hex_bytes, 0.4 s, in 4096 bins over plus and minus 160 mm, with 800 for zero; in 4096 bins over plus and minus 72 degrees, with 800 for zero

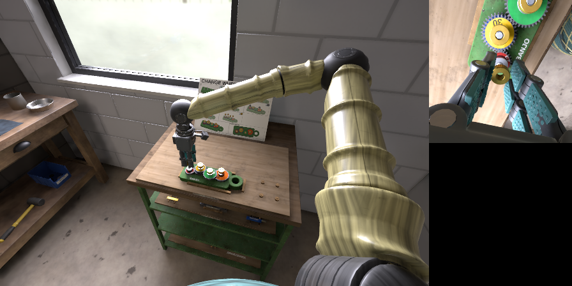R -108 566 565, 0 100 -1, -19 -1 -98, 23. Base. Head -29 40. Camera 675, 0 64 77, 100 0 0

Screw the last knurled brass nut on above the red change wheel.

8197F38C88067FF80DFFF800800800800800
